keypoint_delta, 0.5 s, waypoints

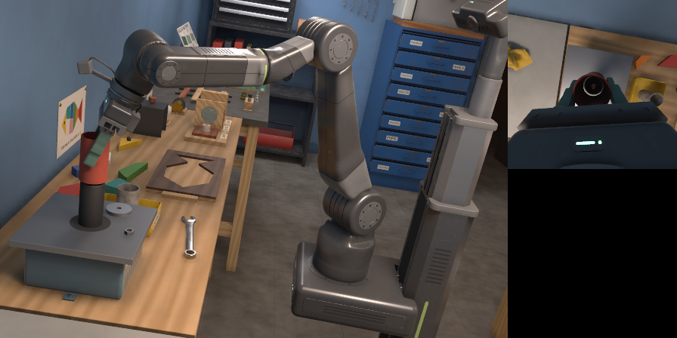R -255 390 1022, -39 92 -10, -23 0 97, 53. Base. Camera 648, 5 34 94, 99 -16 0

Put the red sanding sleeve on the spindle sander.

R500537501499500505501500496
